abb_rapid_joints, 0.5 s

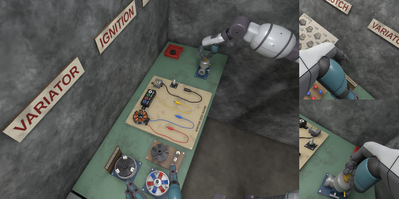R joints -22 53 47 101 60 -65 4, 423 -777 135, 2 1 -100, 94 -33 1, 1, tips 11 50 149, 34 67 152, 8 76 155. L joints 26 17 -25 138 5 -76 91, 597 5 314, 47 -75 -47, -86 -52 -3, 119, tips 21 13 152, 30 -130 154, 6 -130 154. Torso joints 552. Base. Camera 537 133 921, 17 -56 -81, -98 -20 -7
T_ROB_R: MoveAbsJ [-22.2,53.1,46.8,101.4,59.7,-64.8,3.8], vmax, fine, tool0;
T_ROB_R: g_MoveTo 1.5;
T_ROB_R: Set_thumb [11.3,49.8,149.1];
T_ROB_R: Set_index [34.1,67.0,151.7];
T_ROB_R: Set_middle [8.2,76.3,154.5];
T_ROB_L: MoveAbsJ [26.0,17.1,-24.6,137.6,5.2,-75.5,91.0], vmax, fine, tool0;
T_ROB_L: g_MoveTo 119.0;
T_ROB_L: Set_thumb [21.4,13.5,151.9];
T_ROB_L: Set_index [29.9,-129.6,153.6];
T_ROB_L: Set_middle [5.8,-130.1,154.5];
Set_torso [551.9];
Set_base [0.0,0.0,0.0];

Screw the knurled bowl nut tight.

T_ROB_R: MoveAbsJ [-22.2,53.3,47.5,102.1,59.2,-65.7,5.2], vmax, fine, tool0;
T_ROB_R: g_MoveTo 64.9;
T_ROB_R: Set_thumb [23.4,11.2,153.0];
T_ROB_R: Set_index [33.9,99.6,154.5];
T_ROB_R: Set_middle [8.6,99.8,154.3];
T_ROB_L: MoveAbsJ [25.9,17.1,-24.5,137.7,5.2,-75.5,91.0], vmax, fine, tool0;
